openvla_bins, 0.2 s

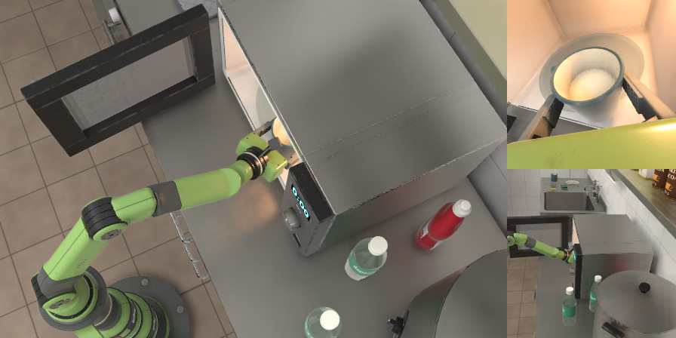R 88 -81 1357, 62 -47 63, 73 64 -24, 89. Camera 1374, 1 -36 -93

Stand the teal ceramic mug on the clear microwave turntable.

150 99 138 129 127 123 186
